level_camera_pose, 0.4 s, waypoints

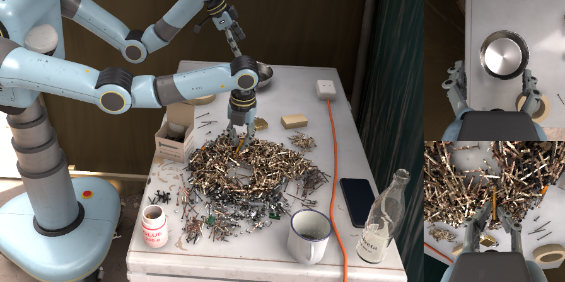R 92 725 893, 2 100 5, -95 0 33, 14. L 106 633 1296, 51 86 -3, -7 1 -100, 104. Camera 743, 1 63 78, 100 -2 0
R523681473502600505405500533014 L527658574551586497493501400104

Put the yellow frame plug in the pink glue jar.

R524683475501600504405500533014
